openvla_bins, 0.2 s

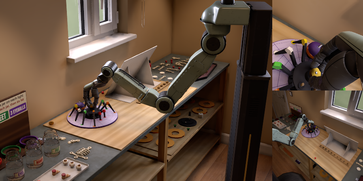R -249 77 2190, -1 93 36, -76 -24 60, 17, tips 19 37 149, 31 72 150, 8 75 149, -13 51 67. Base. Camera 979, 1 -93 -37

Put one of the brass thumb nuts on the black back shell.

128 127 128 129 182 149 4 128 128 128 128 128 128 128 128 128 128 128 128 128 128 128
